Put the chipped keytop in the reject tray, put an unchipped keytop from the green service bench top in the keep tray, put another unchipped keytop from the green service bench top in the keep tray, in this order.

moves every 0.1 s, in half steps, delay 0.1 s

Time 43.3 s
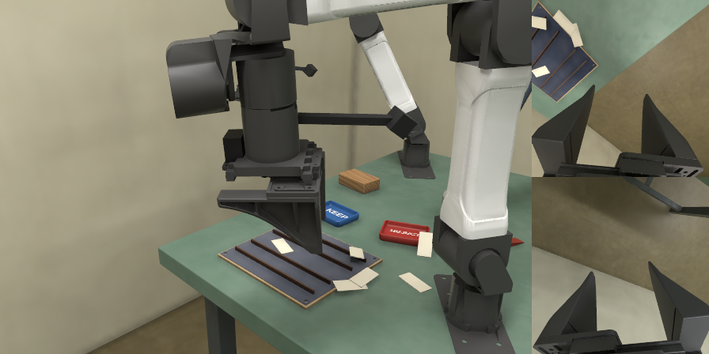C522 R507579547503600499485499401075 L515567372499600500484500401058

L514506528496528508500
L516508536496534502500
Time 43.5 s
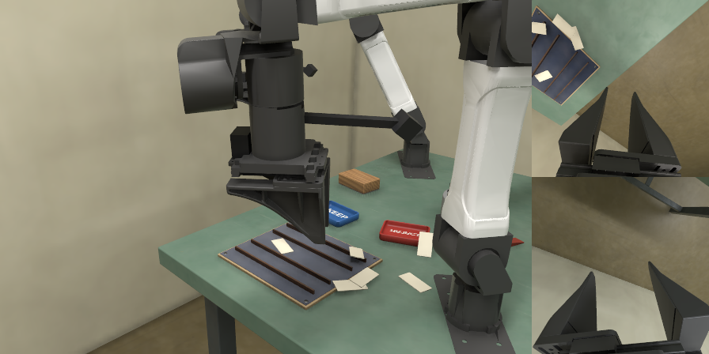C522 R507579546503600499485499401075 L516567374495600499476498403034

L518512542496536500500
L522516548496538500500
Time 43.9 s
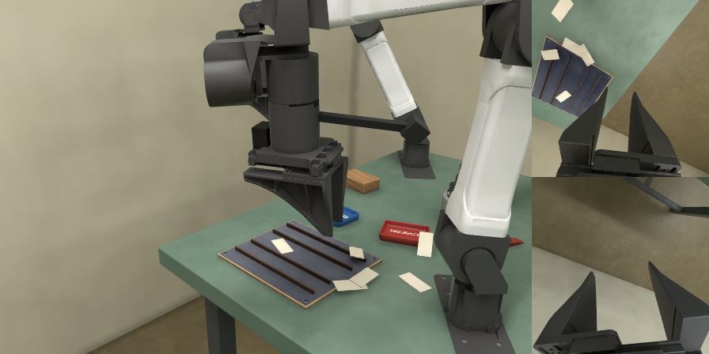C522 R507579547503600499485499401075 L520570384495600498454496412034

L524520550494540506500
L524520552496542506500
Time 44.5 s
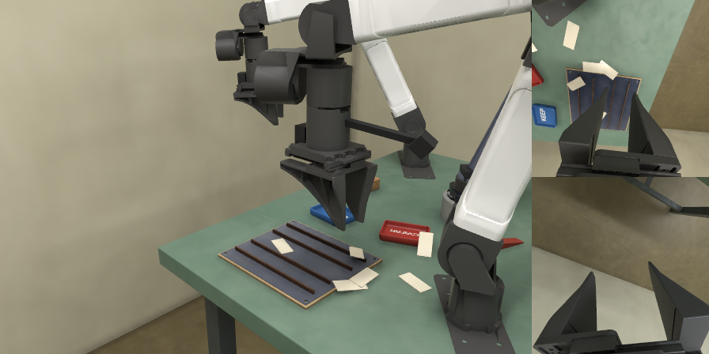C522 R507579547503600499485499401075 L528576400490599497423490437034

L520530548496542506500
L520532550494544506500
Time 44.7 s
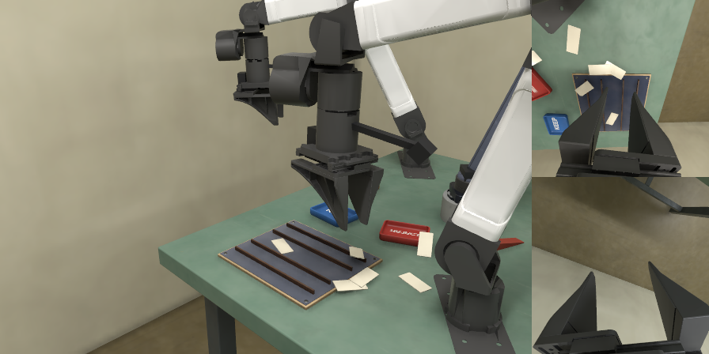C522 R507579547503600499485499401075 L530578405488599498415488448034

L518534550494544506500
L518536548496542506500
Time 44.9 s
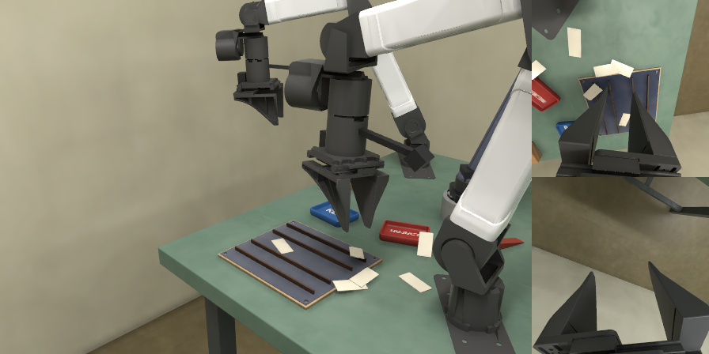C522 R507579547503600499485499401075 L532581410485599498409486461034

L516540542496542506500
L512542538494540504500
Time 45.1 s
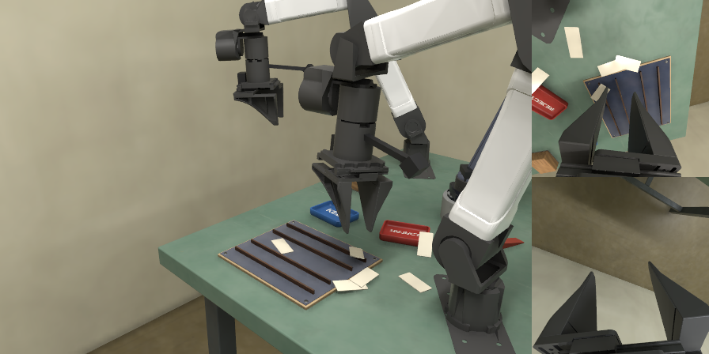C522 R507579547503600499485499401075 L534585415483599499405484474034

L506542532494538504500
L502540524494538504500
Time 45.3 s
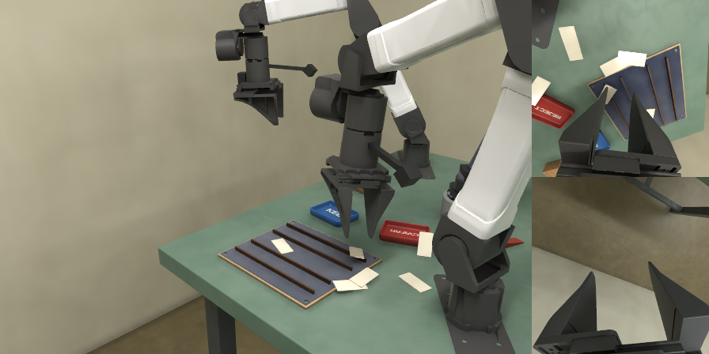C522 R507579547503600499485499401075 L535589419482598500402482487034

L500534514496536504500
L498528508496536504500
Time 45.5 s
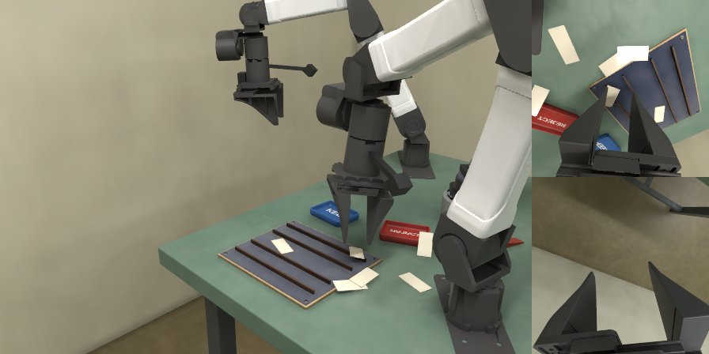C522 R507579547503600499485499401075 L535592421480598501402480500034

L498518504496526504500
L500510502498514502500
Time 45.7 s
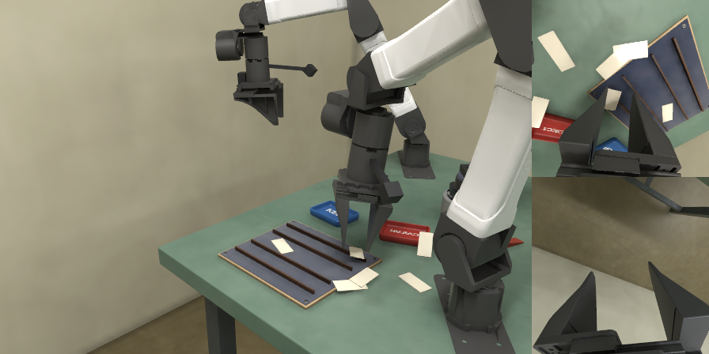C522 R507579547503600499485499401075 L535595422480598502403480511034

hold
hold
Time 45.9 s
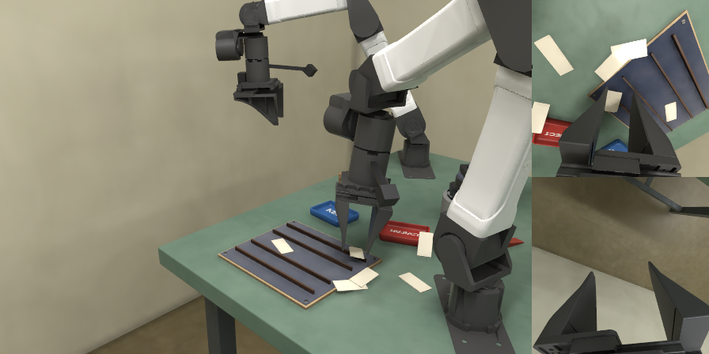C522 R507579546503600499485499401075 L535596422479598502403479514034

L500500502
L506504514502500502500
L512506526504500504500
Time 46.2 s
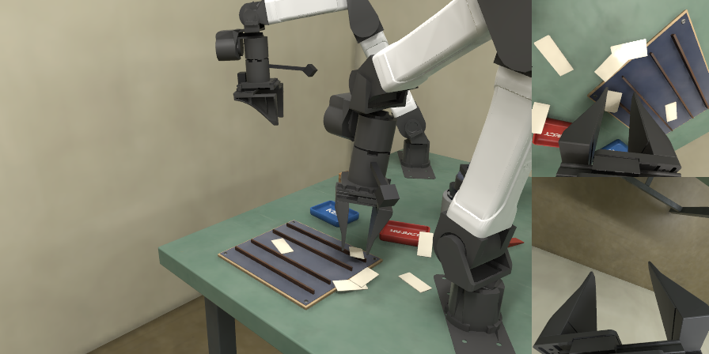C522 R507579546503600499485499401075 L535596422479598502403479514034

L516510532
L514514532504500504500
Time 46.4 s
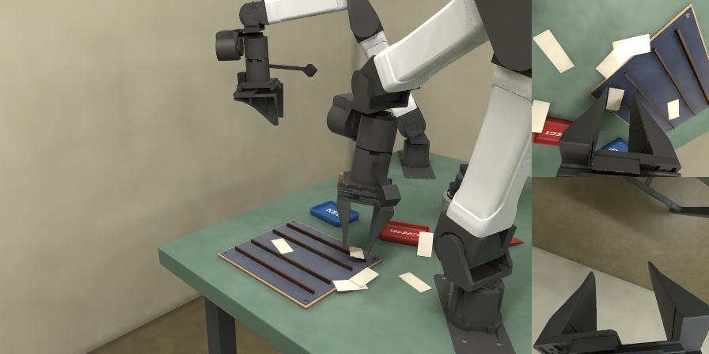C522 R507579546503600499485499401075 L536596424478598503403478514034

L506520522
L498524512
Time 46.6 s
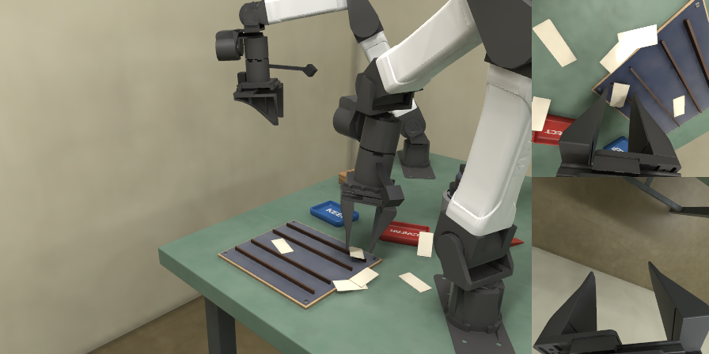C522 R507579547503600499485499401075 L538598427478597503404477514034

L496522502
L498514500
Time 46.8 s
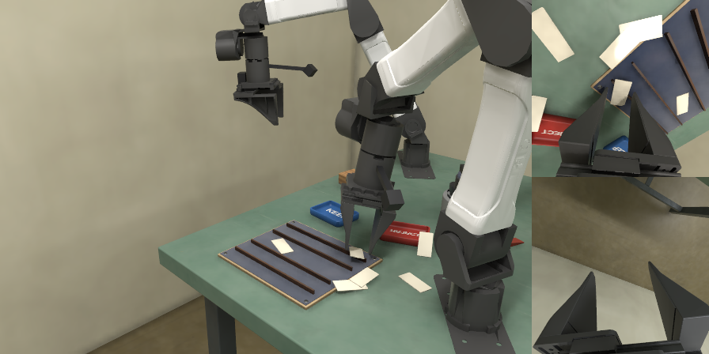C522 R507579547503600499485499401075 L538600428477597505404476513034

L500508500
hold
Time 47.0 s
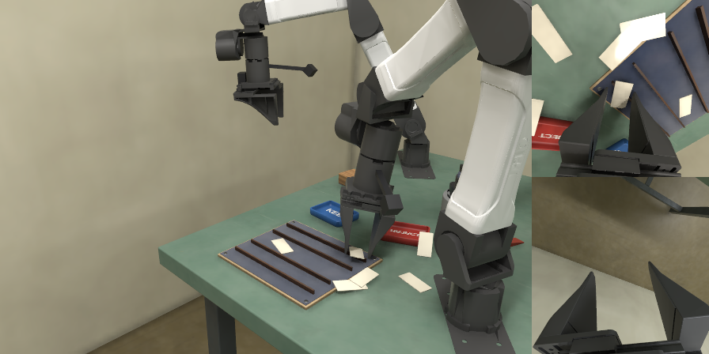C522 R507579546503600499485499401075 L538601429477597505404476513034

L498504498500500500496
hold
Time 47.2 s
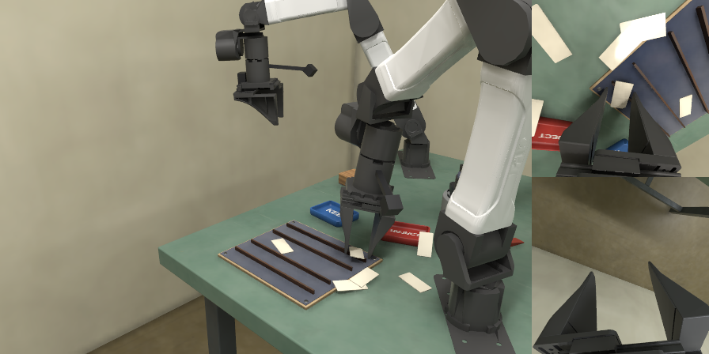C522 R507579546503600499485499401075 L538601429477597505404476513034

hold
hold
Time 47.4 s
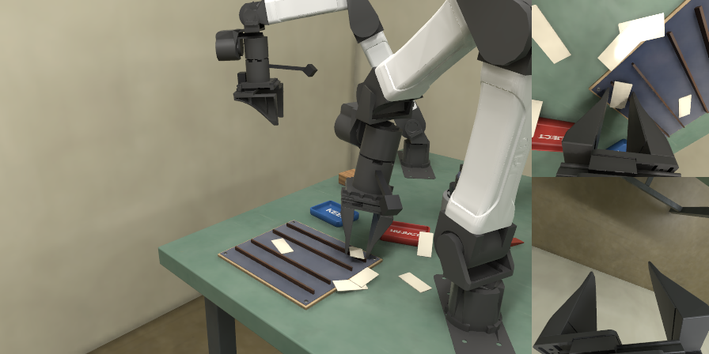C522 R507579547503600499485499401075 L537601429477597505404476513030

L502506500500500500488
hold
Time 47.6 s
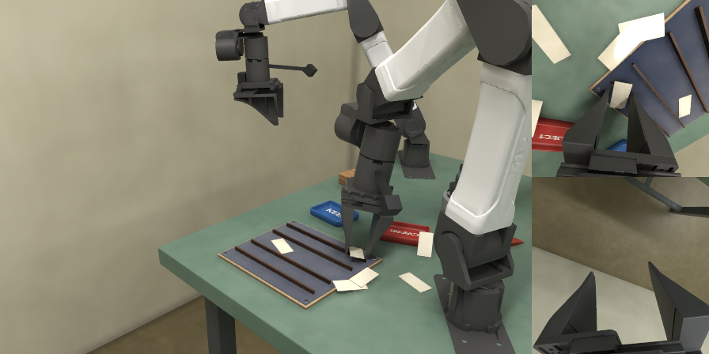C522 R507579547503600499485499401075 L537601429475597505404475513022

hold
hold
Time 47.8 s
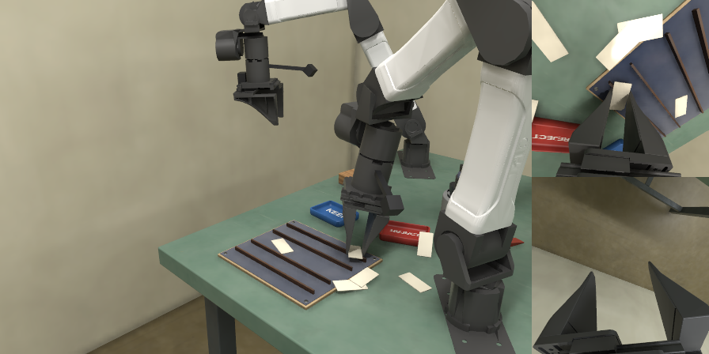C522 R507579547503600499485499401075 L537601429475597505404474511022

L506506498498506494495
hold
hold
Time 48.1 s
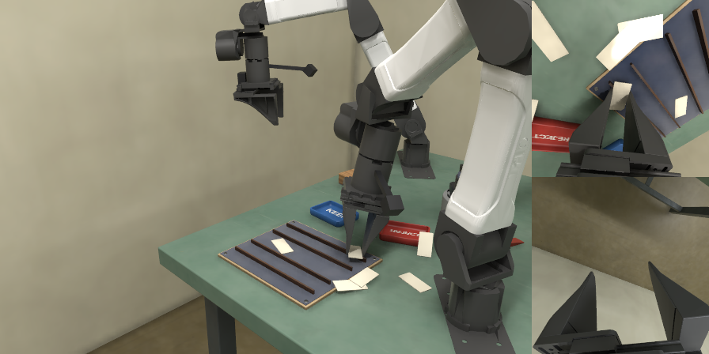C522 R507579547503600499485499401075 L537601429475597505404475510021

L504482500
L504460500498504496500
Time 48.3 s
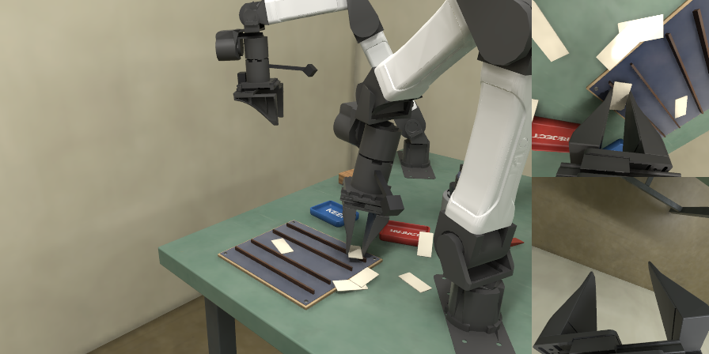C522 R507579547503600499485499401075 L537601429475597505404475511021

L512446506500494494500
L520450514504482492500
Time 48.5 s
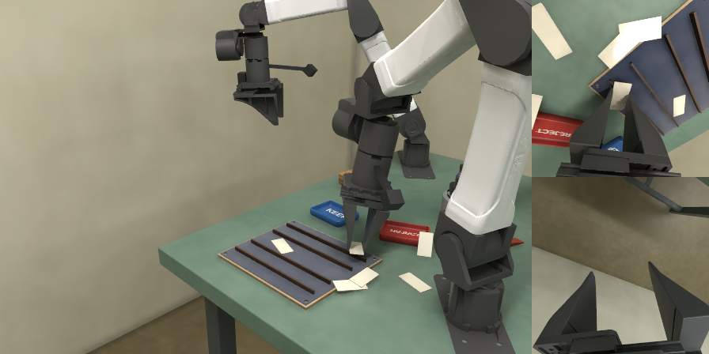C522 R507579547503600499485499401075 L537597429477597504403476510021

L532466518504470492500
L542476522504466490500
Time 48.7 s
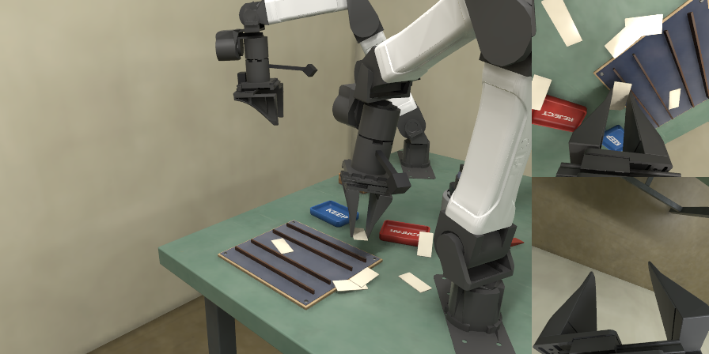C522 R507579546503600499485499401075 L539593431479598504402479502022

L548484528504464490500
L548490530504462490500
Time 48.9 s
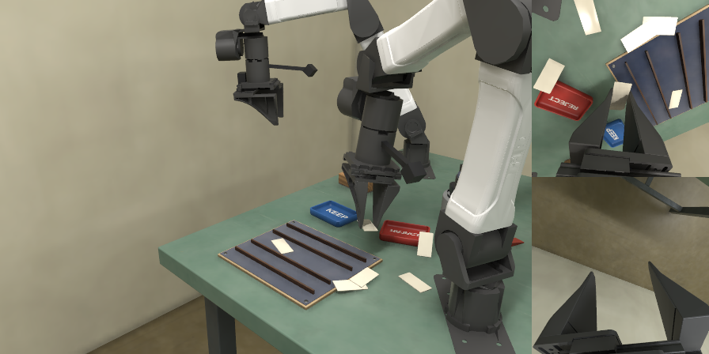C522 R507579547503600499485499401075 L544591433482598504402482490021

L548496530504460490500
L548502530504460490500
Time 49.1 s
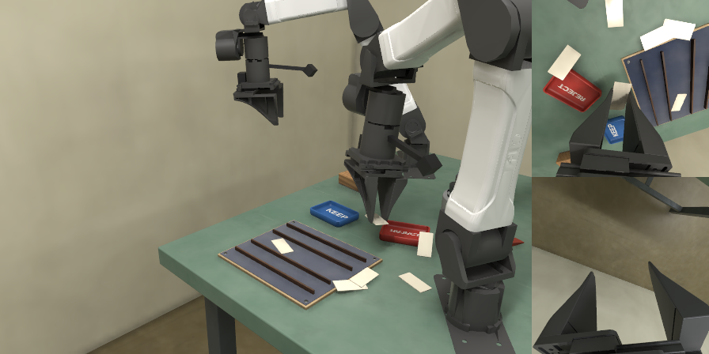C522 R507579547503600499485499401075 L548590436484599503404486476021

L548504532504460490500
L546506532504460490500
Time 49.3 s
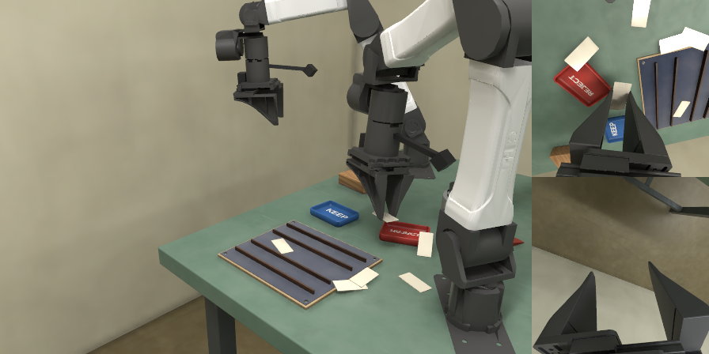C522 R507579547503600499485499401075 L553590439487599503408489463021

L542510528506460490500
L538514524504460490500
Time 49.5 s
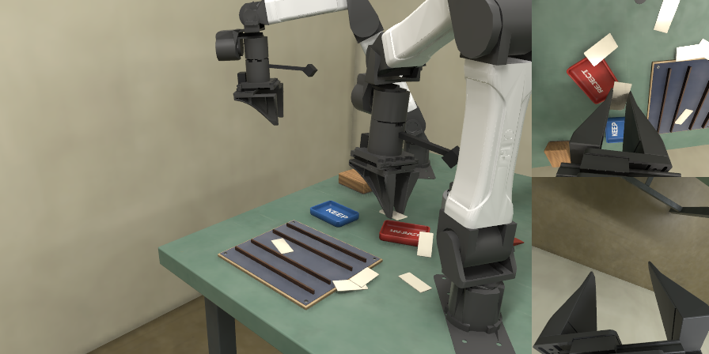C522 R507579546503600499485499401075 L557591443490599504413493451021

L530518520504462490500
L522522514504464490500
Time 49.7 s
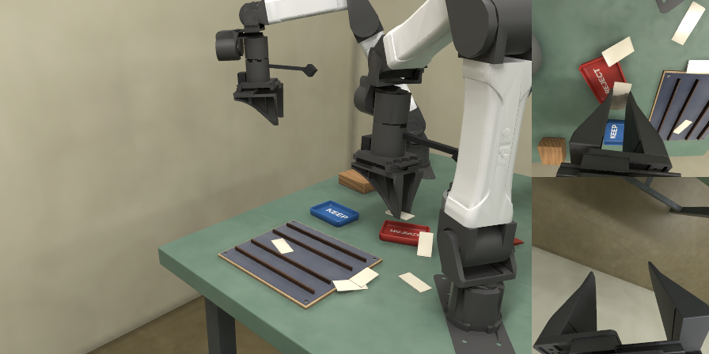C522 R507579547503600499485499401075 L561593445493600504421497439021

L516522510506464490500
L510520506504466490500
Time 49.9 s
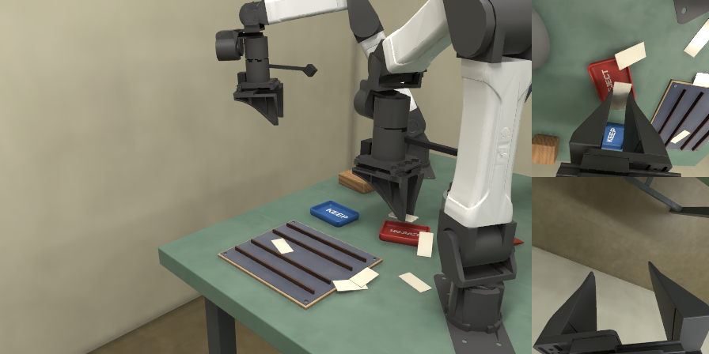C522 R507579546503600499485499401075 L562594446495600505429501430021

L504512502502478494500
hold
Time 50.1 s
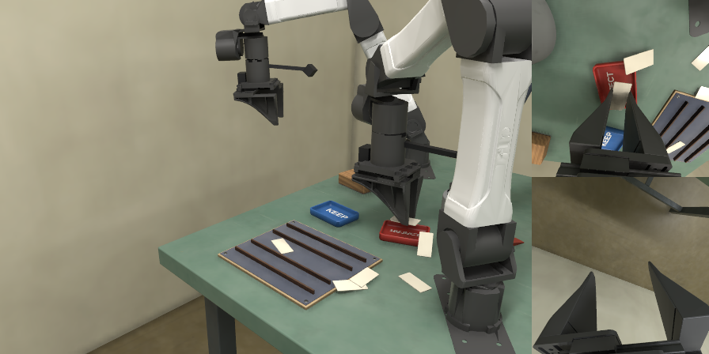C522 R507579547503600499485499401075 L563596447498600506437504422021

hold
hold
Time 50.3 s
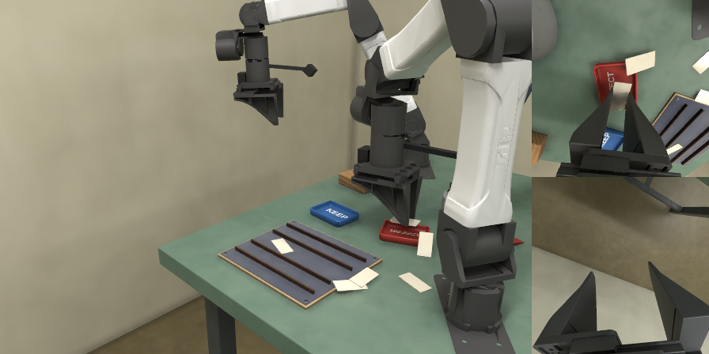C522 R507579547503600499485499401075 L563596447498600506438503422021

L500514502500498496500
L502528504498496492500
L502534504
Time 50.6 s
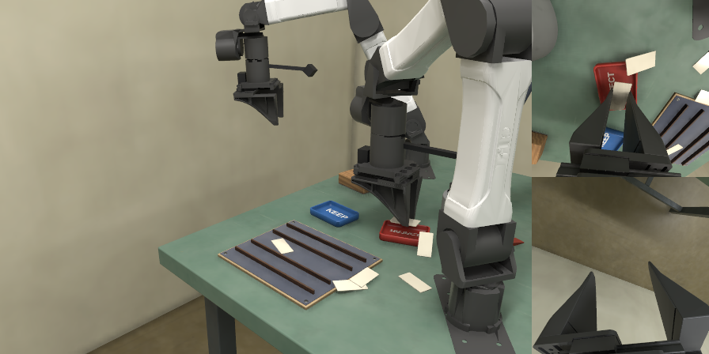C522 R507579547503600499485499401075 L563597447499600506438504421021

L502530502
L500520500
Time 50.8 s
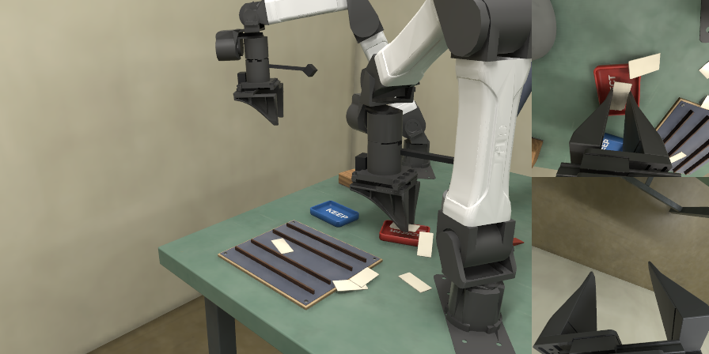C522 R507579546503600499485499401075 L563600447501600505439505421021

L500512500500498498510
L502506502500500498508
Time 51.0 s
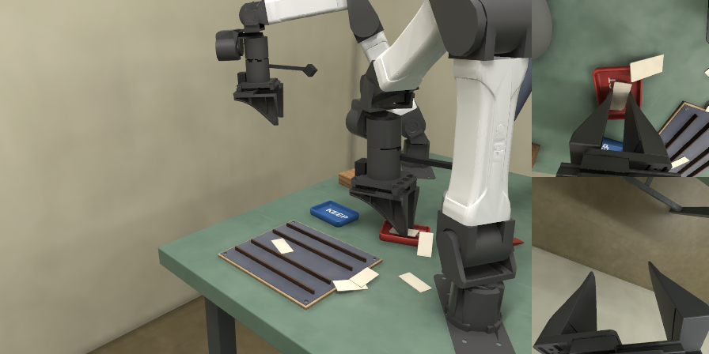C522 R507579547503600499485499401075 L563602447501600505439505421021

L500504500
hold
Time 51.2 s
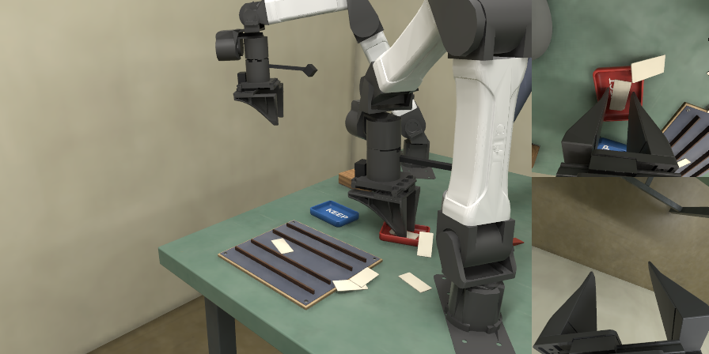C522 R507579547503600499485499401075 L564603448501600506439505421031

hold
L500504500500500500500
hold
L500504500
hold
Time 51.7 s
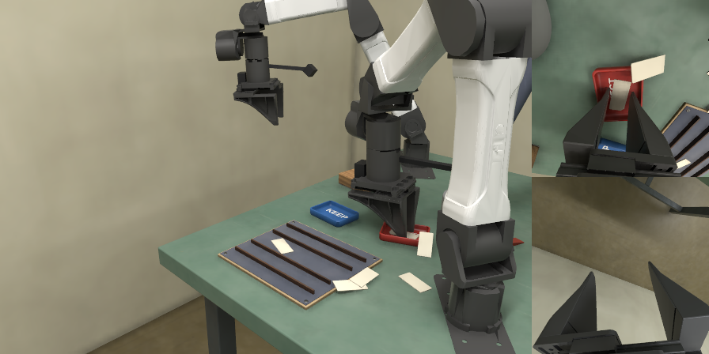C522 R507579547503600499485499401075 L563603447501600506439505421029

L498498500
L498476498
